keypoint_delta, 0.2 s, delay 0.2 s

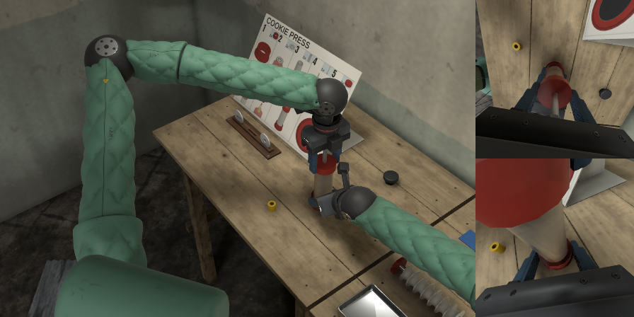R 153 1091 963, -29 64 71, 93 1 37, 60. L 150 967 969, 0 100 0, 88 0 48, 58. Base. Camera 1117, -5 69 72, 100 7 0

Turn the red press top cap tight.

R500500500510501504492501497 L501500500493501437503499562 B500500500
